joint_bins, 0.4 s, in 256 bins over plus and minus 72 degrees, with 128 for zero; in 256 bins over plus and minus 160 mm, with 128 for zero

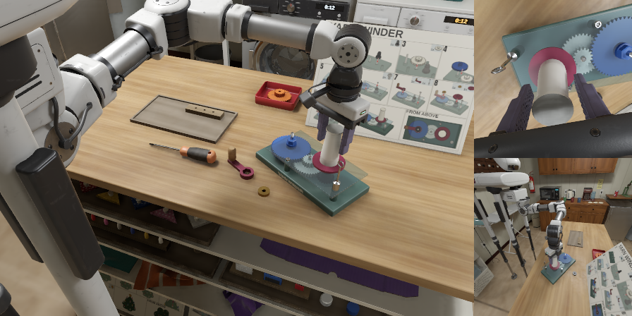R joints 0 99 94 90 82 87 120, 634 -394 956, 1 0 -100, 50 87 1, 54. Torso joints 663. Base. Camera -60 -451 1470, 71 29 -64, 37 -93 -1

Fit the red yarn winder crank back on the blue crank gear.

126 135 122 127 121 135 120 124 128 128 128 128
